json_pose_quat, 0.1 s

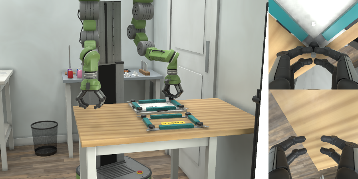R 501 -423 75, 0 0 -100, 69 73 0, 37, tips 18 -26 130, 18 26 131, -18 26 131, -18 -26 130. L 419 172 30, -1 6 -100, -92 -39 -1, 2, tips 18 9 127, 18 -9 127, -18 -9 130, -18 10 130. Base. Camera 1958 -1179 509, -80 56 -20, 57 82 0
{"right": {"position": [0.501, -0.423, 0.075], "rotation": [0.000, -0.370, -0.929, -0.001], "gripper": 0.037, "thumb": [0.018, -0.026, 0.130], "index": [0.018, 0.026, 0.131], "middle": [-0.018, 0.026, 0.131], "ring": [-0.018, -0.026, 0.130]}, "left": {"position": [0.419, 0.172, 0.030], "rotation": [0.023, -0.834, 0.551, 0.022], "gripper": 0.002, "thumb": [0.018, 0.009, 0.127], "index": [0.018, -0.009, 0.127], "middle": [-0.018, -0.009, 0.130], "ring": [-0.018, 0.010, 0.130]}, "base": [0.000, 0.000, 0.000]}

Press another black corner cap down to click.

{"right": {"position": [0.504, -0.422, 0.074], "rotation": [0.002, -0.370, -0.929, 0.000], "ring": [-0.018, -0.025, 0.130]}, "left": {"position": [0.418, 0.172, 0.030], "rotation": [0.024, -0.834, 0.550, 0.036], "gripper": 0.000, "thumb": [0.018, 0.004, 0.127], "index": [0.018, 0.001, 0.124], "middle": [-0.018, 0.002, 0.123], "ring": [-0.018, -0.002, 0.123]}}
